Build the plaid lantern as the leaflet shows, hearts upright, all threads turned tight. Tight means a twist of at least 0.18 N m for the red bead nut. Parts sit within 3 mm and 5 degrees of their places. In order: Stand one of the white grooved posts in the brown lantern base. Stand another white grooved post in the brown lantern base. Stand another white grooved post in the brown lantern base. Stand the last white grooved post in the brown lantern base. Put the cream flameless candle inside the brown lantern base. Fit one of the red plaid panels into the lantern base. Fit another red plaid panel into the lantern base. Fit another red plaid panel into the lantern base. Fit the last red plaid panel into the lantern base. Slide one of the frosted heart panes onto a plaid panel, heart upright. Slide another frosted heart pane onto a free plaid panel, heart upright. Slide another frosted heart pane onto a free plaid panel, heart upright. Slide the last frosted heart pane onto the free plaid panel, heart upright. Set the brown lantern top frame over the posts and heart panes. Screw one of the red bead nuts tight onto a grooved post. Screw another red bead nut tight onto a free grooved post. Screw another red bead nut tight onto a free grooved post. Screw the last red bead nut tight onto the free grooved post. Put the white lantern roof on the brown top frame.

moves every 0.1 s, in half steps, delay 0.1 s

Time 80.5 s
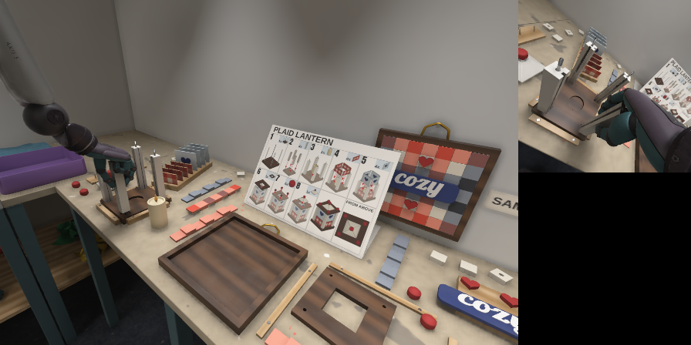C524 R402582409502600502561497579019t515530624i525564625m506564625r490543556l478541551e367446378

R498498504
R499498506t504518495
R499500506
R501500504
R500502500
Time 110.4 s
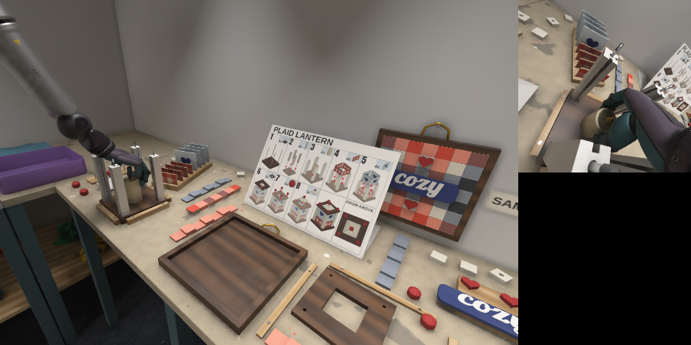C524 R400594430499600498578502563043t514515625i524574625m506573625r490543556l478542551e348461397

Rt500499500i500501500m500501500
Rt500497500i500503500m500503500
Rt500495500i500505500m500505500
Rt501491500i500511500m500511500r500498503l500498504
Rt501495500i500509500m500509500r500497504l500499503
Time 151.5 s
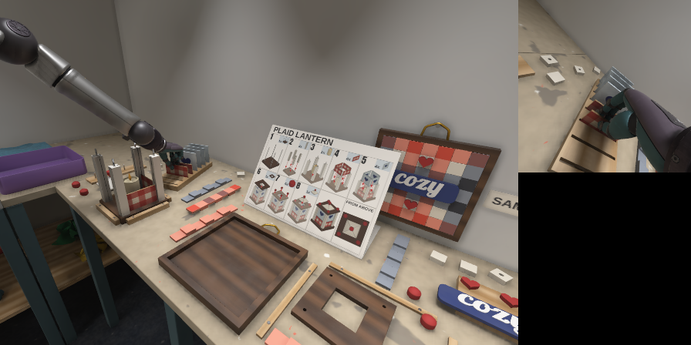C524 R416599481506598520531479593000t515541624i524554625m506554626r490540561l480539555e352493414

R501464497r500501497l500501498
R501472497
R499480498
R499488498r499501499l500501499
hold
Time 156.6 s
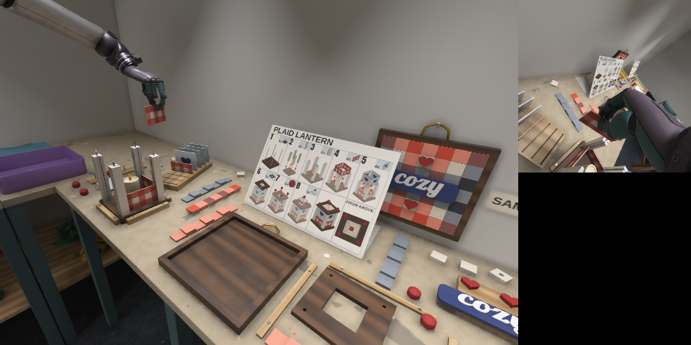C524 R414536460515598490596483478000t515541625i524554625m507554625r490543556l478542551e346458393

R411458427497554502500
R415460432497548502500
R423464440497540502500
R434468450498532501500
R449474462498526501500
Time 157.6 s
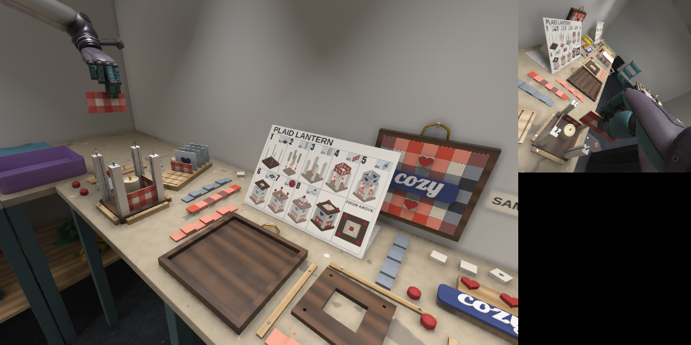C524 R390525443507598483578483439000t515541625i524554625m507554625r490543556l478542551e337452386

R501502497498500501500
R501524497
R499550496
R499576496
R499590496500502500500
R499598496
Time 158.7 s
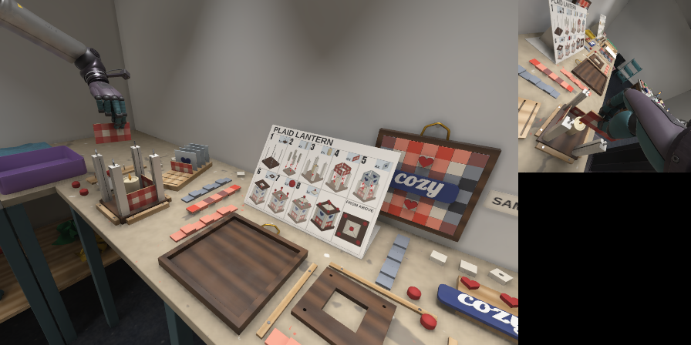C524 R390551443507598482577483439000t515541625i524554625m507554625r490543556l478542551e336461395

hold
hold
hold
R501500497
hold
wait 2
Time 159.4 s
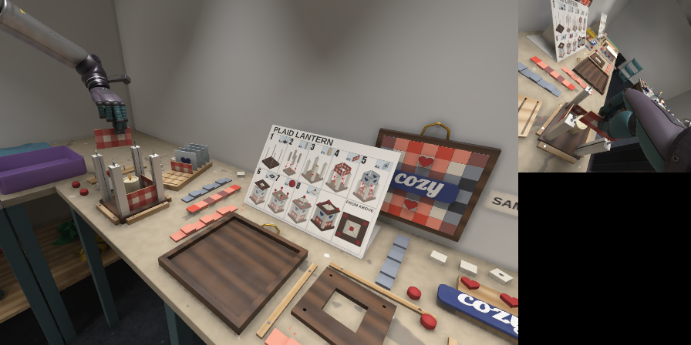C524 R390553442507598482577483439000t515541625i524554625m507554625r490543556l478542551e336462395

R501504497505496504500
R502508496508494509500
R501510494
R501510494504496507500
R501510497
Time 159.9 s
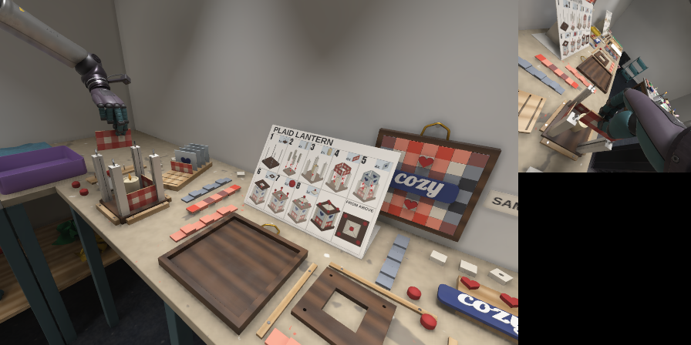C524 R390555442503599485579488440000t515541625i524554625m507554625r490543556l478542551e337460394

R501508497
R501506497
R499504496
R498504497500498500500
hold
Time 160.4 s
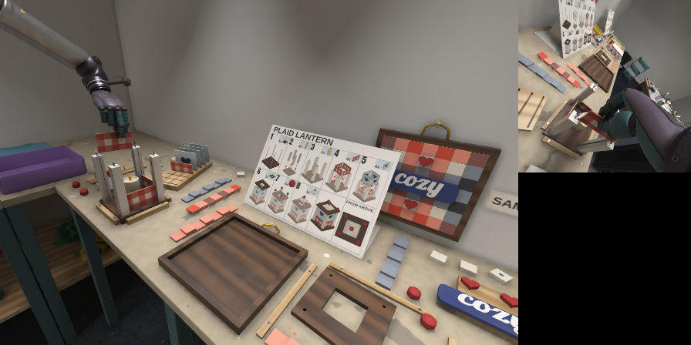C524 R390556442503599485580489441000t515541625i524554625m507554625r490543556l478542551e337461394

R501500497500500500500
R504500495502504499500
R506500498502502499500
R504502502502500499500
R501502502503498498500
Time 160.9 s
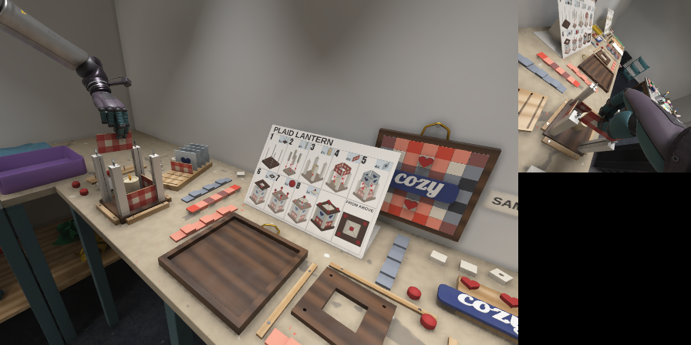C524 R391557442503599486579489440000t515541625i524554625m507554625r490543556l478542551e337461395

R500502500505500497500e500498500
R499500496504500495500e499496496
R499500496504500495500
R498500497503504498500
R499500498503504498500
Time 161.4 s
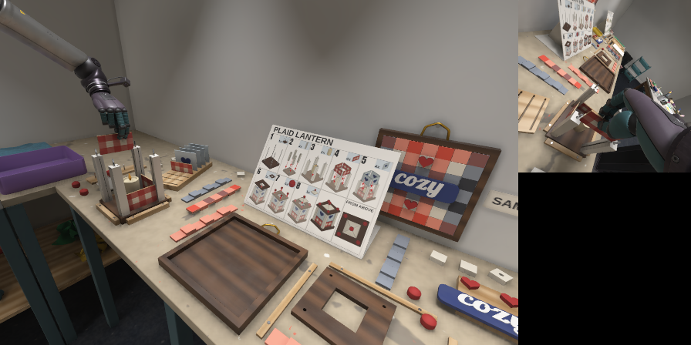C524 R391557443506599488579488440000t515541625i524554625m507554625r490543556l478542551e337461394

R501500497502500499500
R502500496502492499500
R499498496502494499500
R498498494503500498500
R496500493505504497500
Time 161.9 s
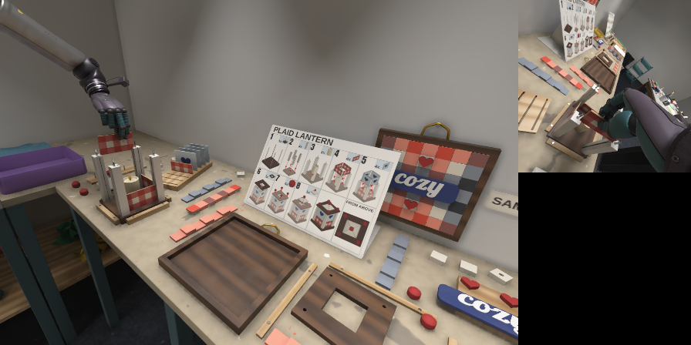C524 R391557443507599489580488441000t515541625i524554625m507554625r490543556l478542551e336460394

R495502492507504496500
R495502492507500496500
R496502491
hold
R499498496502500499500
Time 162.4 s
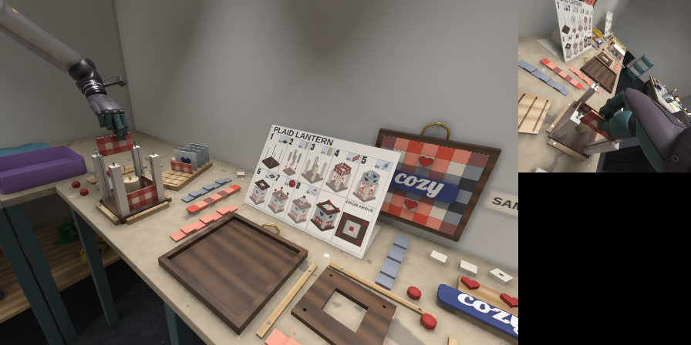C524 R390558442509599493579489440000t515541625i524554625m507554625r490543556l478542551e335460393

hold
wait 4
R501510497498500501500t500517493i498492497m499491495
R501522497496500501500t500515494i498493497
R499542498491500497500t500514495i499494498m499492496
R498556501487500492500t500513495m499493496
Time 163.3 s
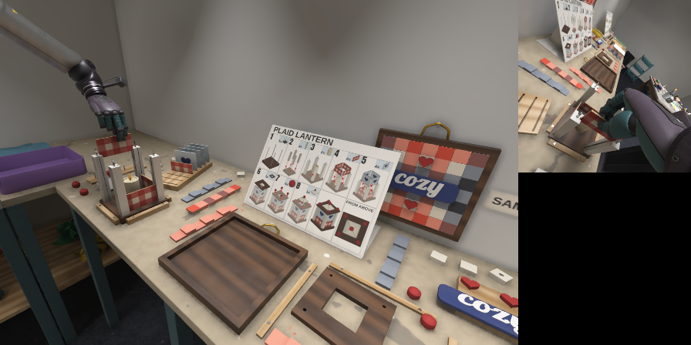C524 R390559442509599493579488440000t515540625i523554625m507554625r490543556l478542551e334460393

R496568501483500485500i499495498
R496576501484500482500t500512496
R497584499487500484500m499493497
R499594498492500488500
R499600496t500511496
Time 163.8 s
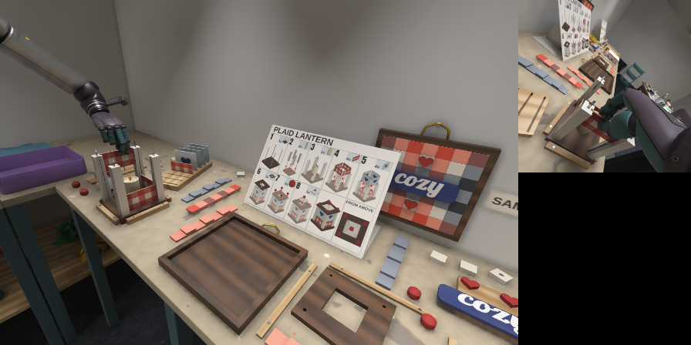C524 R390573442518597482577475441000t515540625i523555625m506554625r490543556l478542551e331473402

R499600496
R501590497
R501578497
R501556497
R501536497
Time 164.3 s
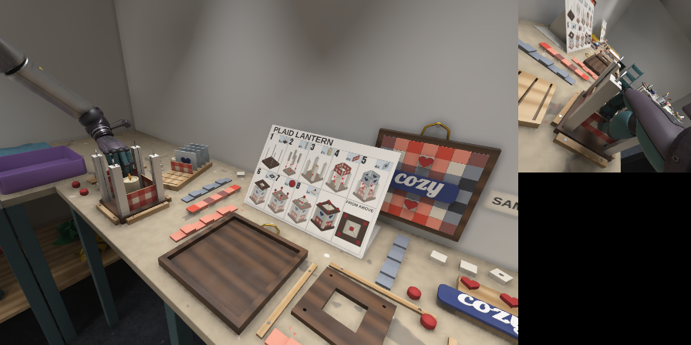C524 R390592442520596481576472442000t514540624i523555625m506554626r490543556l478542551e330488409

hold
R501506497
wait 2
Rt500505498i500497499m500496498
R501500497t500499500i500499500m500499500
R501498497t500498500i500502500m500502500
R501496497t500496500i500504500m500505500
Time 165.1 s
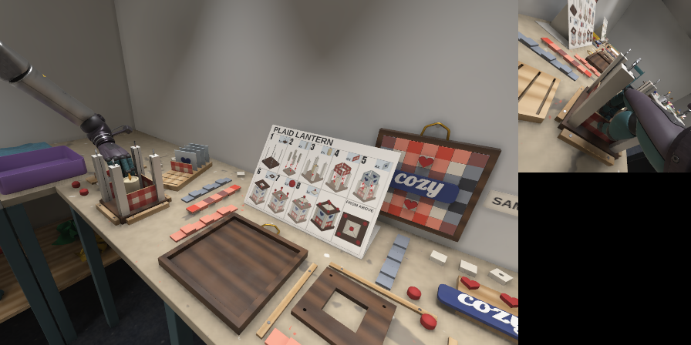C524 R390597442520596481576472442001t514539625i524555625m506554626r490543556l478542551e330491410

R501482497t500494500i500507500m500506500r500499502l500499501
R501462497i500505500m500505500r500500504l501497503
R499438498t501498500i500501500m500502500r500499504l501498505
R498418497i500499500r500497504
R499402496r500498504l500500502
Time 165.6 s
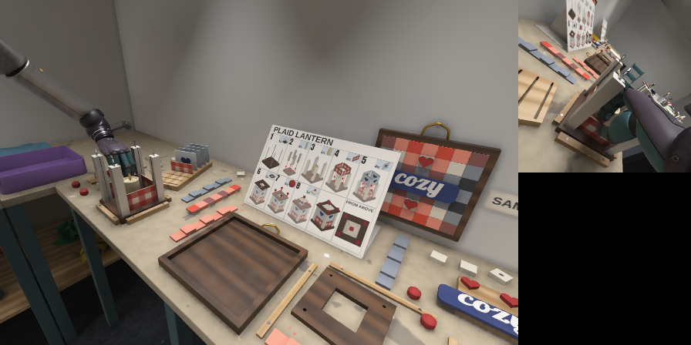C524 R390591442520596481577472442013t515533625i524561625m506561626r490542560l479539555e330488409

R501390497r500499505l500500503
R501384497
R501384497l500500503
R501398497e507440467
R501420497
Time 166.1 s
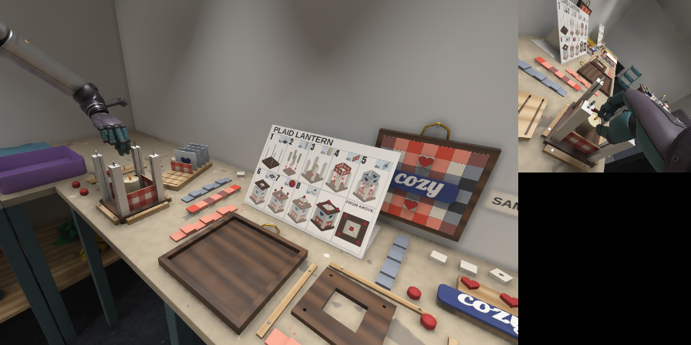C524 R390569442520596481577472442012t515533624i524560625m506561626r490540566l479539559e329474402

R501450497
R501474497
hold
hold
hold
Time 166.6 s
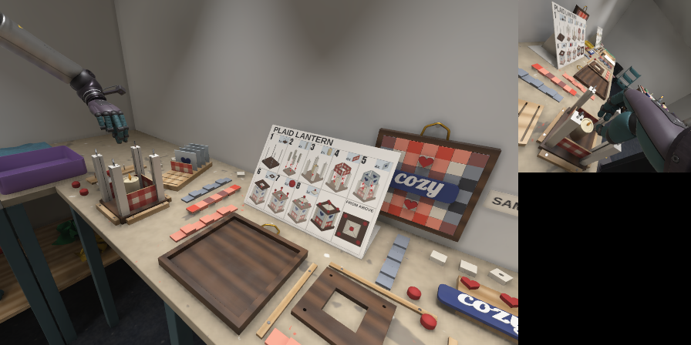C524 R390560442520596481577472442012t515533624i524560625m506561626r490540566l478539559e330468398

hold
R506470506503488505500
R514446517507474510500
R529436536511452521500
R540450550514434529500
R549464561516422535500
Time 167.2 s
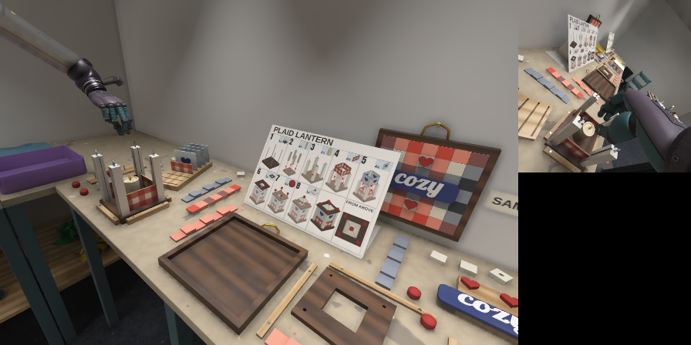C524 R392553446516598487587480454012t515533624i524560625m506561626r490540566l478539559e332462394

R553476566512416537500
R553482570508414538500
R553492573506412534500
R554516575503408522500
R553544578504408507500
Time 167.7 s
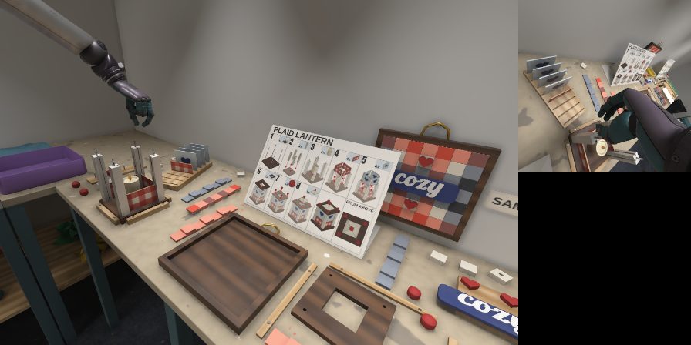C524 R402550461494600496599507510012t515533624i524560625m506561626r490540566l478539559e347451387

R549578575510410489500
R544604571516412477500
R540622565524416470500
R539630560531418470500
R538634559535418473500
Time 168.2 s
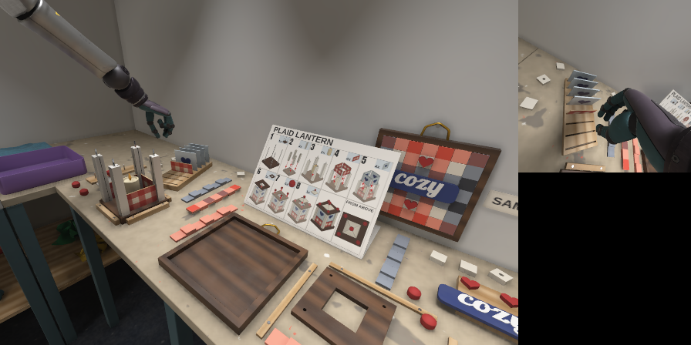C524 R412567477505600503575494565012t515534624i524560625m506561626r490540566l478539559e358458394

R536630555537420476500
R528606544533434481500
R522578531526450488500
R515548519519468492500
R511530510512482497500
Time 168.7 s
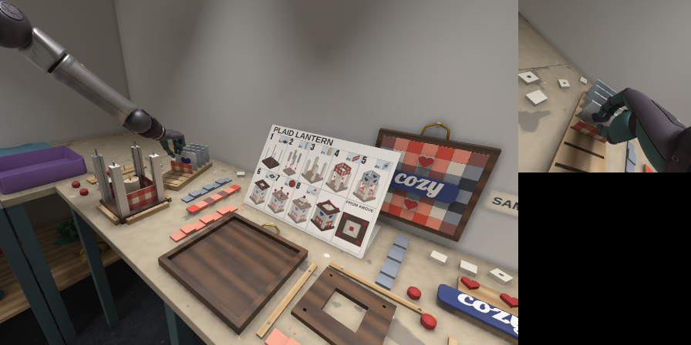C524 R419589488512595527536470588012t515534624i524560625m506561626r490540566l478539559e354485411

R505516504508490497500
R503508501
hold
hold
hold
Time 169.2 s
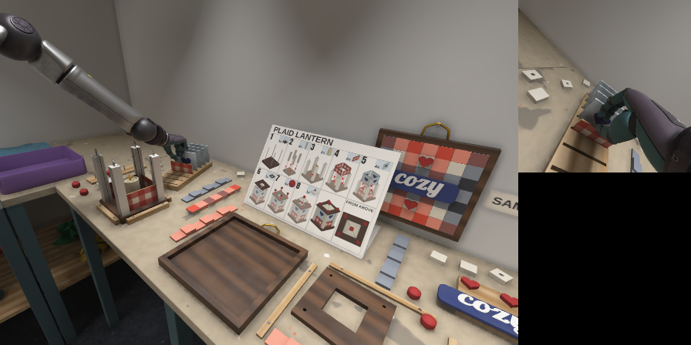C524 R420592489511594532530466589012t515534624i524560625m506561626r490540566l478539559e356491413

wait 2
R501510497
R499522496e500524507
R499534496e499536510
R499536496e499538510
R501532497e503532508
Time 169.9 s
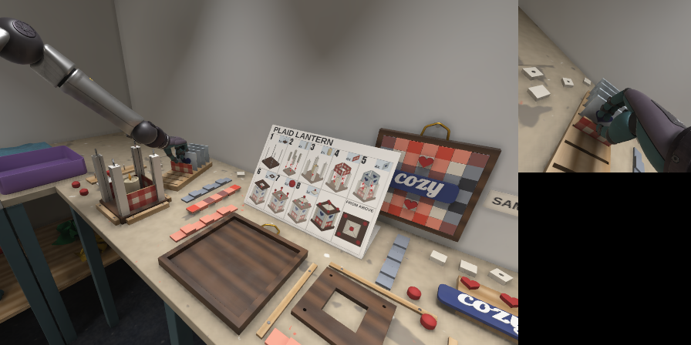C524 R420595489511594532530466589012t515534624i524560625m506561626r490540566l478539559e356494414

R501524497e503522505
Re502514503
hold
hold
hold
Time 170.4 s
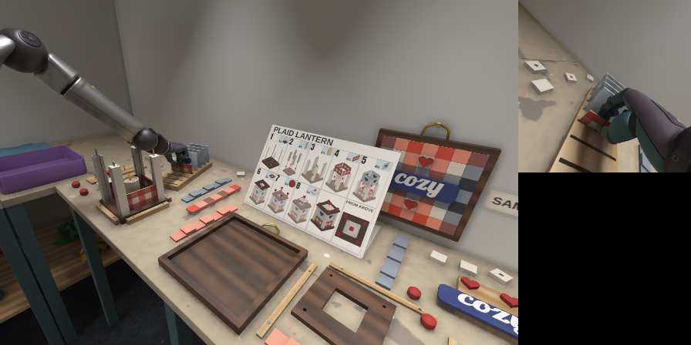C524 R420600489511594532530466589012t515534624i524560625m506561626r490540566l478539559e356498415

Rt500505500i500496500m500494500
hold
Rt500505500i500495500m500494500
Rt500505500i500495500m500494499
Rt500500499i500495500m500499499
Rt500504498i499499499m500497498
